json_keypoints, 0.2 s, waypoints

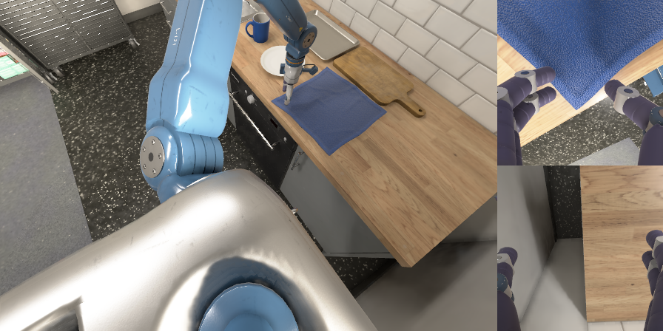R 659 -225 1114, 0 0 -100, 0 100 0, 126, tips 0 -75 146, 12 74 147, -12 74 147. L 534 457 957, 0 -1 -100, -64 -77 1, 50, tips 0 34 146, 12 -33 147, -12 -33 147. Camera 112 51 1554, 21 35 -91, 85 -53 -2
{"right": {"points": [658.8, -224.8, 1234.2, 658.6, -297.8, 1114.2, 658.6, -151.7, 1114.2], "thumb": [0.0, -74.9, 145.6], "index": [11.5, 73.6, 146.7], "middle": [-11.5, 73.6, 146.7]}, "left": {"points": [533.6, 458.1, 1076.8, 511.6, 430.0, 957.1, 556.0, 483.9, 956.6], "thumb": [0.0, 34.2, 145.5], "index": [11.5, -32.8, 146.9], "middle": [-11.5, -32.8, 146.9]}}

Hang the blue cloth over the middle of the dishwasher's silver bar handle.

{"right": {"points": [659.4, -224.7, 1234.1, 659.3, -297.8, 1114.1, 659.3, -151.7, 1114.1]}, "left": {"points": [531.5, 459.5, 1058.5, 509.7, 431.5, 938.6, 554.3, 485.7, 938.4], "thumb": [0.0, 34.0, 146.1], "index": [11.5, -33.1, 147.0], "middle": [-11.5, -33.1, 147.0]}}
